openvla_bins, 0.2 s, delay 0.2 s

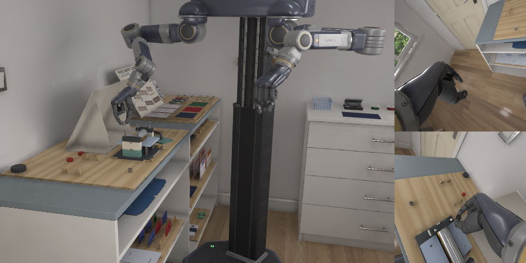R -295 -42 1623, 8 98 19, -93 14 -33, 3, tips 15 35 124, 16 60 125, 7 45 63, -10 42 56, -22 42 51. L 211 -71 1271, -1 96 27, 82 -15 55, 12, tips 15 -28 124, 15 -66 125, 6 -44 74, -10 -40 66, -22 -39 59. Base. Camera 569, 1 -96 -27

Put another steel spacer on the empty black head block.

128 129 128 128 128 128 0 128 128 128 128 128 128 128 128 128 128 128 128 128 128 128 128 128 128 128 128 128 33 128 128 128 128 128 128 128 128 128 128 128 128 128 128 128 128 128 128
